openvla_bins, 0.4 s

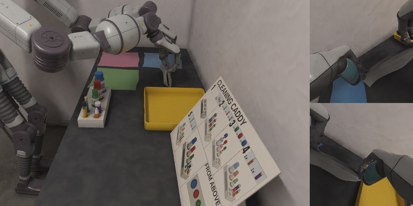R 69 -176 1192, -5 84 55, 100 3 6, 0, tips 24 56 150, 31 74 154, 6 64 153. L 68 -290 1366, -6 84 55, -100 -2 -7, 0, tips 22 -41 152, 30 -59 154, 7 -55 152. Base. Camera 611, 6 -84 -54

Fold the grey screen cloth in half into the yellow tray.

128 109 116 128 128 128 0 128 128 128 128 128 128 128 128 128 131 109 116 128 129 128 0 128 128 128 128 128 128 128 128 128 128 128 128
